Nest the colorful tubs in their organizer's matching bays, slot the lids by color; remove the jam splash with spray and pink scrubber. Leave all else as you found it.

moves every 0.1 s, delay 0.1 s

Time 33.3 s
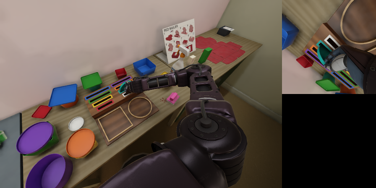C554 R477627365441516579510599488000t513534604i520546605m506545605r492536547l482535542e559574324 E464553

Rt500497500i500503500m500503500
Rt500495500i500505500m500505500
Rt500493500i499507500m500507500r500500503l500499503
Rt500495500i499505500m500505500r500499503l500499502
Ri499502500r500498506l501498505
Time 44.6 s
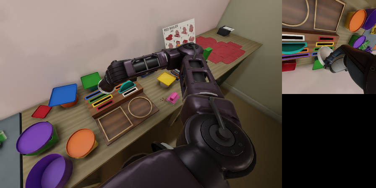C554 R461598342468538587457576451000t513531605i521542606m506543606r492535547l481535543e544557332 E464553

R531511522517482482500
R530512521516482482500
R530513521515482481500t502517493r500501500
R527512519513483483500
R524511517511486485500
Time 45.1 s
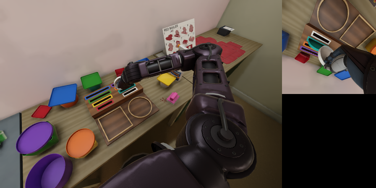C554 R475603353451527583496594467000t513532604i521543606m506543606r492536547l481535543e558556329 E464553

R517508513508489488500
R512505508506493492500
R506502504503496496500
hold
R500500499500500499500
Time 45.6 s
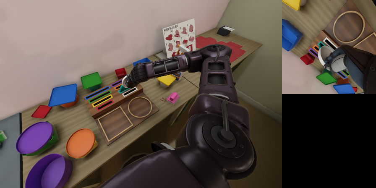C554 R482606358443526578514597479000t513532604i521543606m506543606r492536547l481535543e564555326 E464553

R499500499
hold
R499503499499500499500
R498509500496499498500
R497515500494498496500
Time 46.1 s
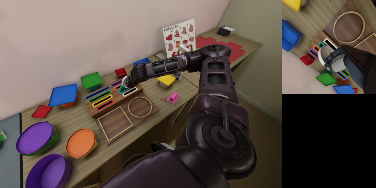C554 R482607358444527578516596478000t513532604i521543606m506543606r492536547l481535543e564555326 E464553

R497518501493497495500
R497518501493497495500
R497516502494498496500t503516494i497491496
R497513502495499497500
R496510503
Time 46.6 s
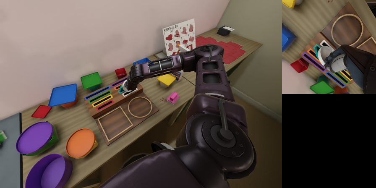C554 R481616359443540572524592468000t513532604i521542606m506543606r492536547l481535543e560556328 E464553

R496508504
R496507504
R496507504
R497507502
R498505500
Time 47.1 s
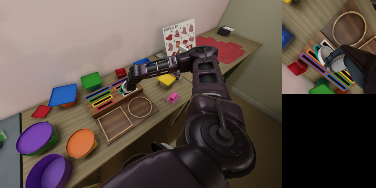C554 R479621361443541571524591466000t513532604i521542605m506543606r492536547l481535543e557558329 E464553

hold
R500500499
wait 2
R501500498502500501500
R502501496504500502500
R502502495505500503500
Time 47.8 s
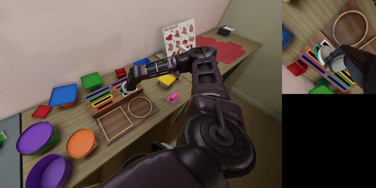C554 R479622361443541572524591467000t513532604i521542605m506543606r492536547l481535543e557559329 E464553

R502502495505500504500
R502503495505500504500
R502502495505500503500
R502502495505500503500
R502502496505500503500
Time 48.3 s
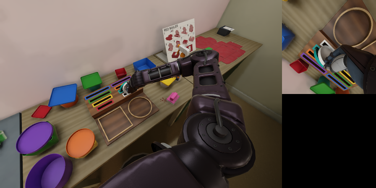C554 R480623360441531574519595475000t513532604i521542605m506543606r492536547l481535543e560561327 E464553

R503503495505499504500
R503504495505499504500
R503506495506500504500
R502507495506500504500
R502510495505500504500
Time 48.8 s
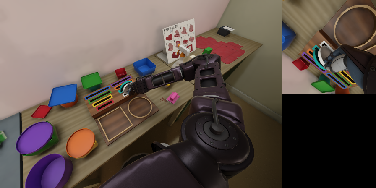C554 R482624358439521576513598483000t513532604i521542605m506543606r492536547l481535543e562564326 E464553

R502514495504500503500
R502517496503500502500
R501516496
R501510498
hold
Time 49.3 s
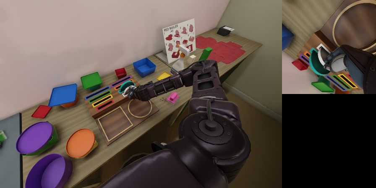C554 R483631356438513577508599490000t513532604i521542605m506543606r492536547l481535543e563570324 E464553

R500500499
hold
hold
Rt502509497i498496498m499496498
Rt500501500i500499500m500499500
Rt500498500i500502500m500502500
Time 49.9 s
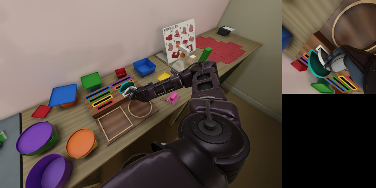C554 R483632356438513577508599489000t513532605i520543606m505543606r492536547l481535543e563570324 E464553

Rt500496500i500504500m500504500
Rt500493499i501508499m500510499r500500501l500500501
Rt500493499i501512499m500509499r500500503l501497503
Rt500498500i500511500m500506500r500498504l500499503
R499500499i499504499m500501500r500498506l501499505
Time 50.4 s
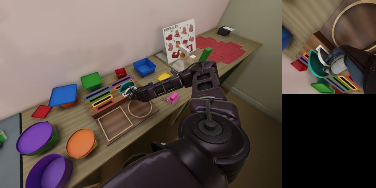C554 R483632356438513577508599489015t513524604i521551605m506553605r492536549l482534544e563570324 E464553

R502498495i499499500
R508495487r500499504l500499503
R512488483r500500502
R511478485l500500501
R503473491499504503500
